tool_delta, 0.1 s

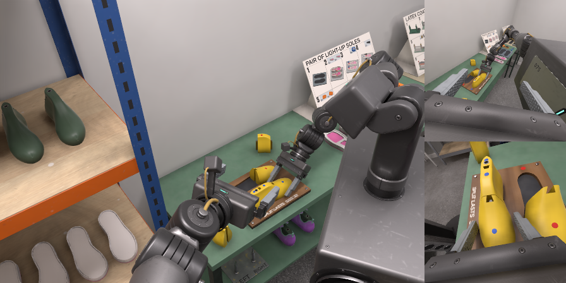R 157 989 953, -58 66 -48, -64 0 77, 75. L 25 544 546, 47 33 82, 85 9 -53, 110. Base. Camera 1019, -5 62 78, 100 8 0

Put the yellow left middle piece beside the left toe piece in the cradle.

R503500498500500500507 L500500500 B500500500
